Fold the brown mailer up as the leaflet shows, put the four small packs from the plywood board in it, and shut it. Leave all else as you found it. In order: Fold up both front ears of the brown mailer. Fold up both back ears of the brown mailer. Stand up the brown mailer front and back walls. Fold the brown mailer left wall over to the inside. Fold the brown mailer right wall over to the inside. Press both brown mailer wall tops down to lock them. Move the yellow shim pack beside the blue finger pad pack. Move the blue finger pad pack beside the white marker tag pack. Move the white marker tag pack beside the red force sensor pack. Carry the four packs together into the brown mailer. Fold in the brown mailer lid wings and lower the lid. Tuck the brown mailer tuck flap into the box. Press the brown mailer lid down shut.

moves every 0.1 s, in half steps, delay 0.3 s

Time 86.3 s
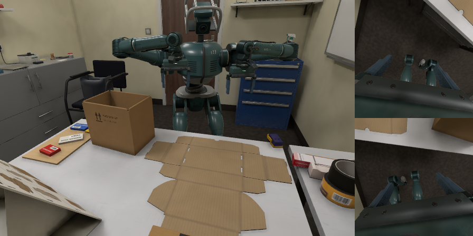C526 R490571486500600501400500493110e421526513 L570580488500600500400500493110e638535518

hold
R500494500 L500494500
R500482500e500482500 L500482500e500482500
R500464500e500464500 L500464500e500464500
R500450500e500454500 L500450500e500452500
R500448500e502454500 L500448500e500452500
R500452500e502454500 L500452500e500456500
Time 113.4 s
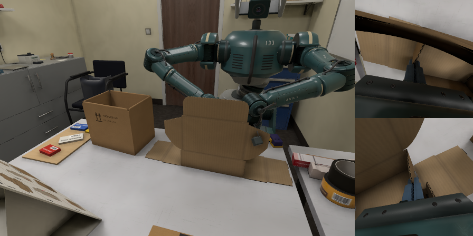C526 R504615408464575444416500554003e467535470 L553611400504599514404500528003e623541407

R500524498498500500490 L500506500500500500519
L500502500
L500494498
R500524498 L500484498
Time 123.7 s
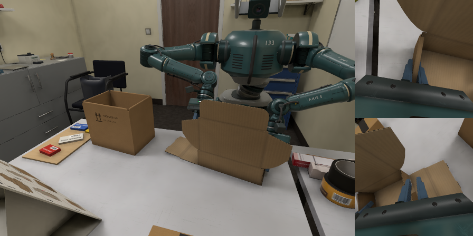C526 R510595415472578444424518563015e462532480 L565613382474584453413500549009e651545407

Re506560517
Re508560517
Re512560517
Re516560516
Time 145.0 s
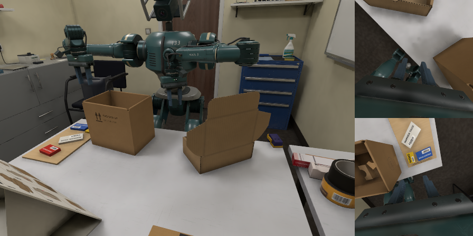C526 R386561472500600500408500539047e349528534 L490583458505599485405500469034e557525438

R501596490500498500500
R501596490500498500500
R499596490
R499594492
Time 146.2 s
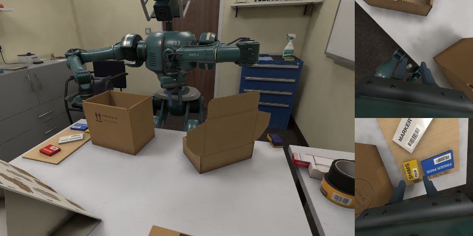C526 R386608468500600500407500536047e349539533 L490583458505599485405500469034e557525438

R508554503517500494500
R506554503
R502538502504500498500
R500518500
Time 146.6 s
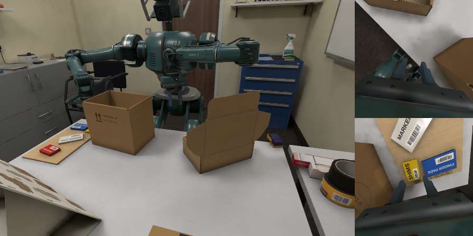C526 R387613469502600506407500536047e350542529 L490583458505599485405500469034e557525438

hold
hold
R500502500500500500489
hold
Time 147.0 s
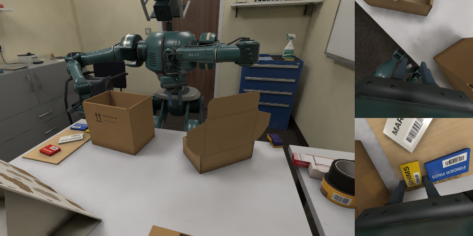C526 R387619469504600508407500536047e350543528 L490583458505599485405500469034e557525438

hold
hold
hold
hold
R500482500500510500500
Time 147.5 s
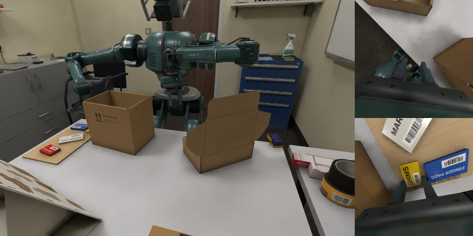C526 R387619469503600508407500537040e350543528 L490583458505599485405500469034e557525438

R500464500500522500500
R496456500500530500500
R490458501500534500500
R478466501500536500500
R468476502500536498500
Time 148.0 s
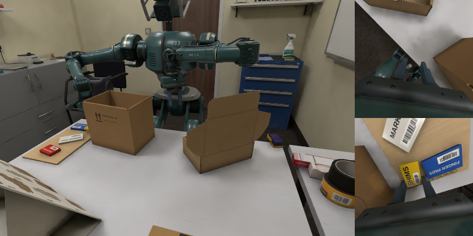C526 R387614469504600507411500546040e350542529 L490583458505599485405500469034e557525438

R460486501500538500500
R456492501500536500500
R456498501500536500500
R458500503500536500500
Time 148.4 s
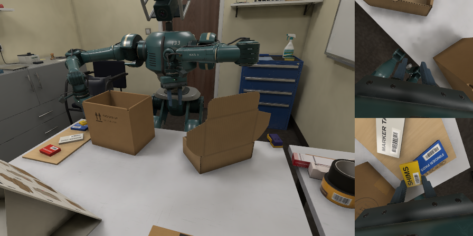C526 R382607469506600506426501568040e349540533 L490583458505599485405500469034e557525438

R466500502500536500500
R474500501500536500500
R486500500500538500500
R496500500500538500500
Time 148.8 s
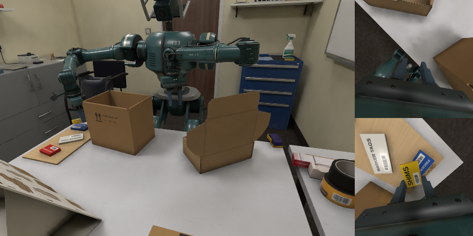C526 R373607470508600504447500585040e348539538 L490583458505599485405500469034e557525438

R500500500500536500500
R500500500500536500500
R500500500500536500500
R500500500500536500500
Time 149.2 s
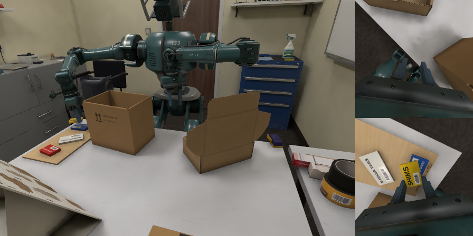C526 R370607470509600502475500597040e348538540 L490583458505599485405500469034e557525438

R500500500500536500500
R500500500500536500500
R500500500500538500500
R500500500500534500500
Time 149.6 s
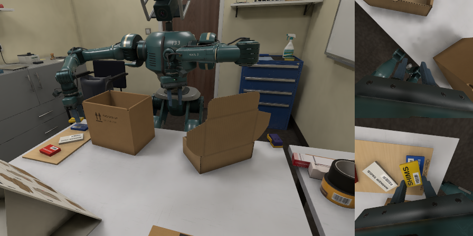C526 R370607470509600500502500600040e348538542 L490583458505599485405500469034e557525438

R500500500500520500500
hold
R500500500500502500500
hold
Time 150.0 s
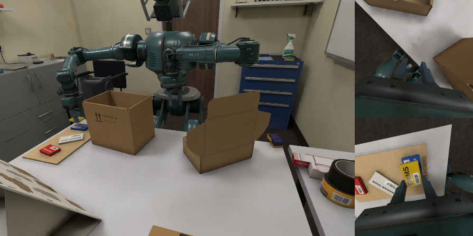C526 R370607470508600498524500597040e348538542 L490583458505599485405500469034e557525438

hold
R502528500500496500500
R502554502500492500500e501506488
R500548502
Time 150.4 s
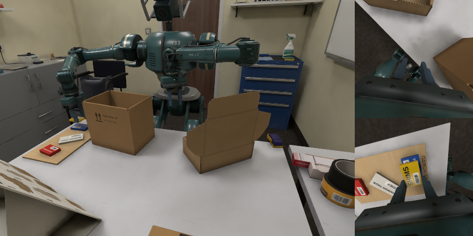C526 R370607470508600498526500597040e348538543 L490583458505599485405500469034e557525438

R500524498498498500525
R500508500
R500502500
hold
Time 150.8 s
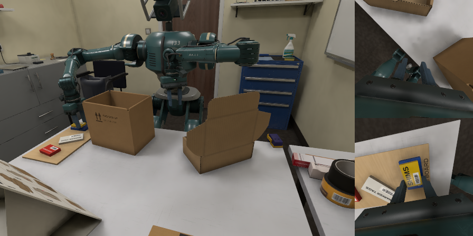C526 R370615470509600498522500598040e348539541 L490583458505599485405500469034e557525438

hold
hold
R500502500
R498512500
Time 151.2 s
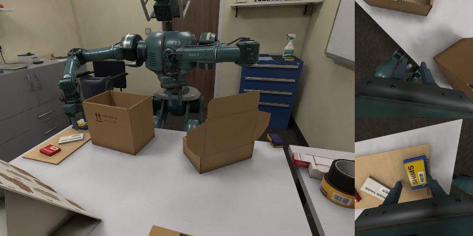C526 R370616470509600498522500598064e348539541 L490583458505599485405500469034e557525438

R494522501500500500482
R494524503
hold
hold
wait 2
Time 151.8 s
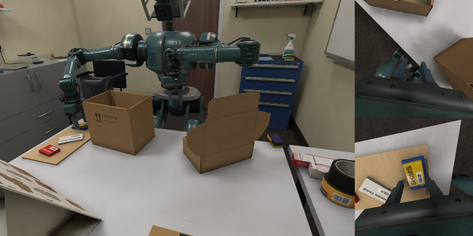C526 R370616470509600499522499598052e348540540 L490583459505599485405500469034e557525438

R496506500
R496490502496500500517
R496486502
R500490502496500500500
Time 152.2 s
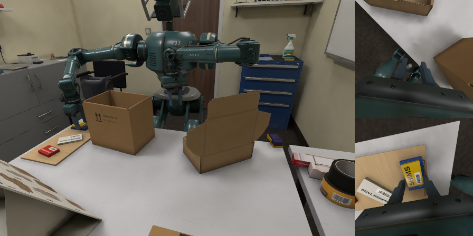C526 R370616471509600500522498598047e348540540 L490583458505599485405500469034e557525438

hold
hold
hold
R500506502500502500500
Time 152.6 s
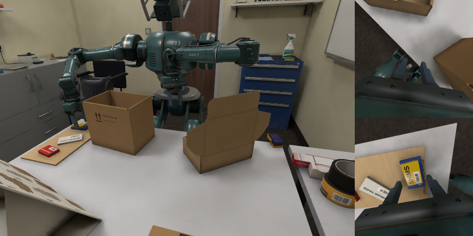C526 R370614471509600498522500598065e348539542 L490583458505599485405500469034e557525438

R498514502
R498520502500502500500
R500518500
R500510500
R500504500
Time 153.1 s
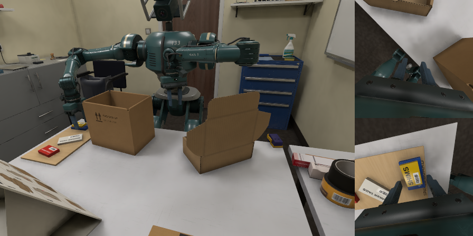C526 R370615471508600498523500597065e348539542 L490583458505599485405500469034e557525438

hold
R500500500500500500480
hold
hold
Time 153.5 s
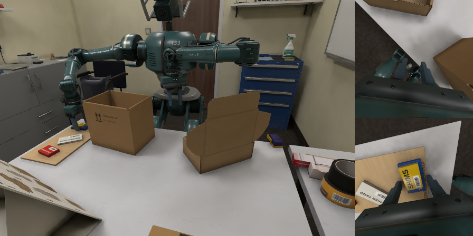C526 R370618471509600498523500597065e348540542 L490583458505599485405500469034e557525438

hold
hold
hold
hold
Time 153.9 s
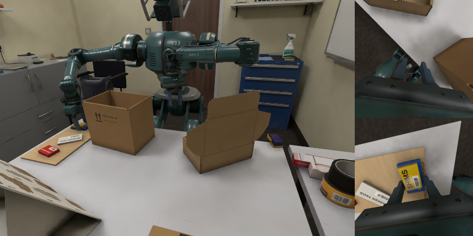C526 R370618471509600498523500597050e348540542 L490583458505599485405500469034e557525438

hold
R500468496500490500500
R501438490500480500500
R500440466500472500500
R499464440500466500500
R501484423500464500500
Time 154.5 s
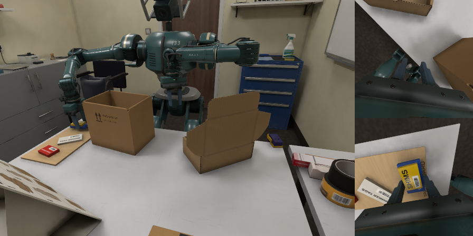C526 R370613471509600498519500598049e348539542 L490583458505599485405500469034e557525438

R500494419500466500500
R500498419500466500500e516506417
R501498421500464500500
R500500436498464502500
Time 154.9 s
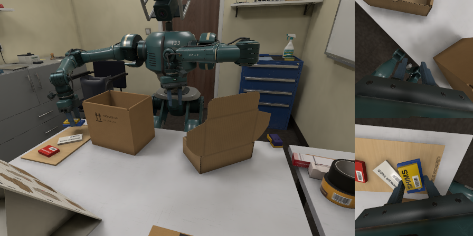C526 R370607458509600500495500600049e349540533 L490583458505599485405500469034e557525438

R501500454498468500500
R499500476498480500500
hold
hold
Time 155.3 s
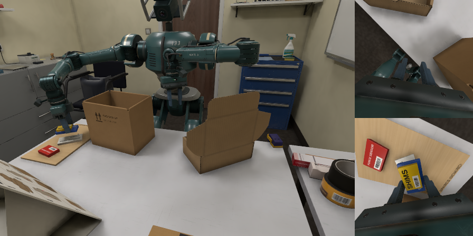C526 R370607443508600503469500595049e353541516 L490583458505599485405500469034e557525438

hold
R500528500
R500554502
R500548502
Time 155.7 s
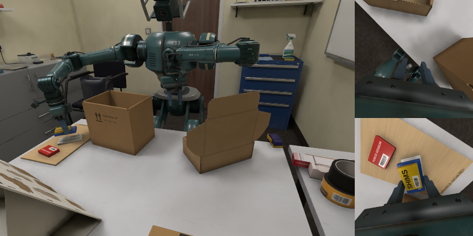C526 R369607441508600503464500593049e354542513 L490583458505599485405500469034e557525438

R500524500500500500521
hold
R500502500
hold
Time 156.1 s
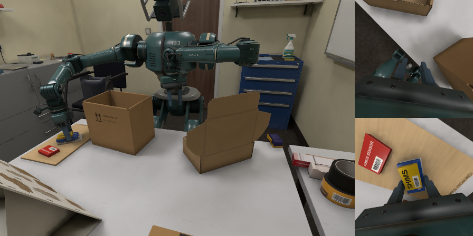C526 R369615442508600503464500593050e355544513 L490583458505599485405500469034e557525438

R500502500
R498510500
R496518498500500500482
R498514498
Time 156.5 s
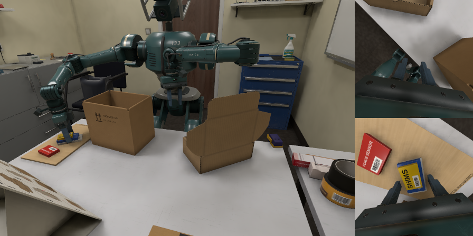C526 R369615442508600503464500593070e355545513 L490583458505599485405500469034e557525438

hold
hold
hold
hold
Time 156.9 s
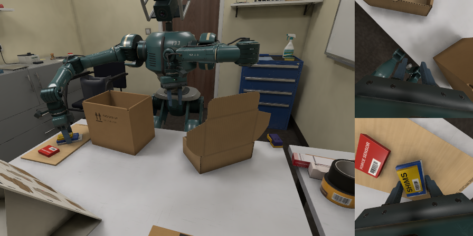C526 R369618441509600503464500593056e355546512 L490583458505599485405500469034e557525438

R496462497500492500500
R488428487500480500500
R471432463500472500500
R455464441500468500500
R445486426500466500500
R445496424500466502500
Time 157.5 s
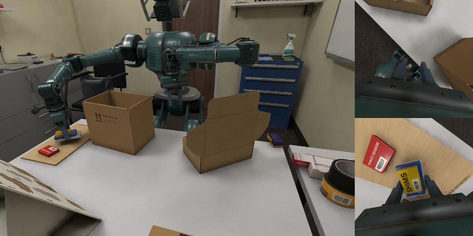C526 R368610440508600503458501591055e355543512 L490583458505599485405500469034e557525438

R454500437498464502500
R466500454498464502500
R481500476498466502500
R493500493500466502500
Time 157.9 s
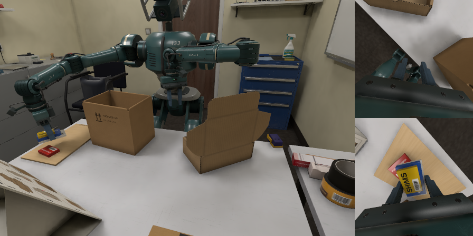C526 R357606426508600506437500578055e363542497 L490583458505599485405500469034e557525438

R496500500500464502500
R500500500500468500500
R500500498500480500500
hold
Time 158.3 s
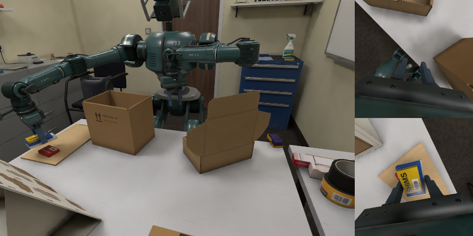C526 R353605420505600507420500559055e371542488 L490583458505599485405500469034e557525438

R500500500
hold
hold
R515512494500498500500
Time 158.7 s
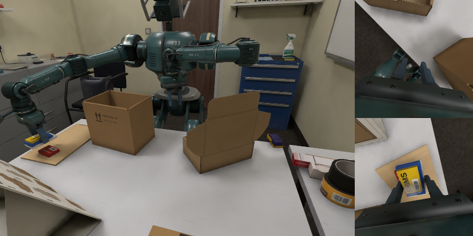C526 R352606420504600508411500546055e371542487 L490583458505599485405500469034e557525438

R529524489500496500500
R529534489500496500500
R519536494
R510528497498498500500
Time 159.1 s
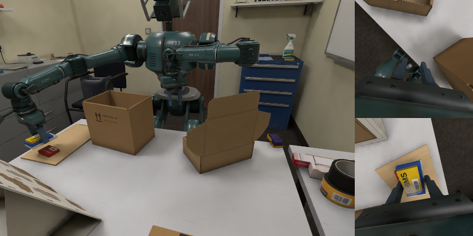C526 R353606420504600508411500546055e372542487 L490583458505599485405500469034e557525438

R504518500500498500529
hold
R500502500
hold
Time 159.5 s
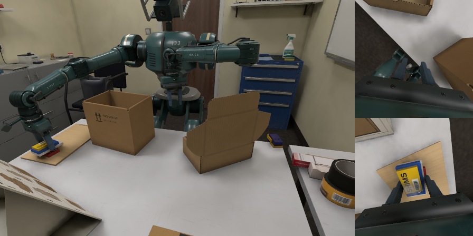C526 R358613418504600508410500544055e374546486 L490583458505599485405500469034e557525438

hold
hold
R500502498496500500500
R498514496485500508500
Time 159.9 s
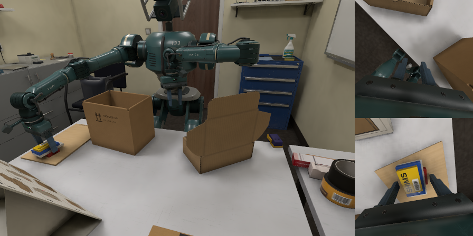C526 R358614418504600508410500543084e374546485 L490583458505599485405500469034e557525438

R495524495473502513500
R496518498479500509500
R500506500492500503500
hold
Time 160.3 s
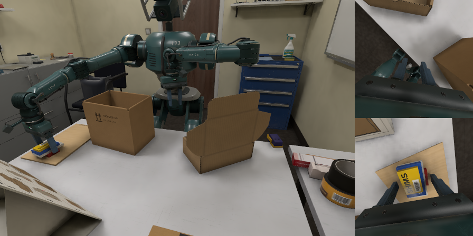C526 R358615418502600504410500543084e372546488 L490583458505599485405500469034e557525438

R500500500500500500480
hold
hold
hold
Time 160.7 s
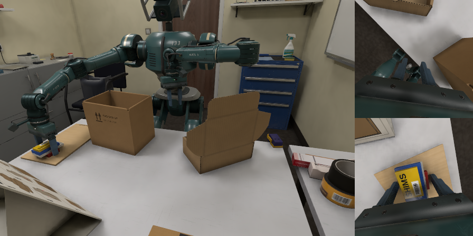C526 R358618417497600495410500544084e367547494 L490583458505599485405500469034e557525438

hold
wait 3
R504462500
R510426497500498500500
R527412489500494500500
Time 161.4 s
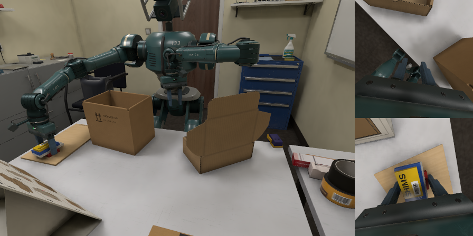C526 R358618417498600494410500544069e367547494 L490583458505599485405500469034e557525438

R548426482500490500500
R564436476500490500500
R572444475500490500500
R574448475500490500500
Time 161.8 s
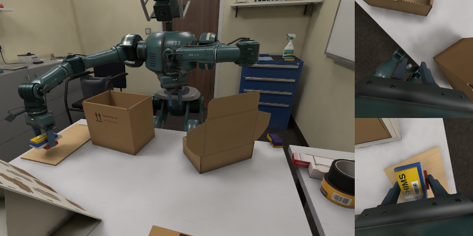C526 R360606417498600494409500542069e365542494 L490583458505599485405500469034e557525438

R572450475500490500500
R558458479502490500500
R543470485500492498500
R521484491500494498500
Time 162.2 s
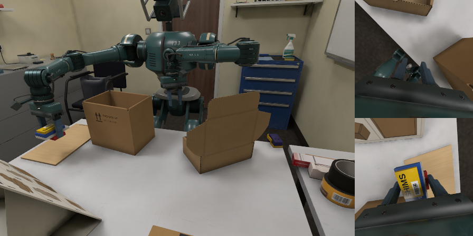C526 R376592411498600494406500534069e370536488 L490583458505599485405500469034e557525438

R508494497
hold
hold
B500500501
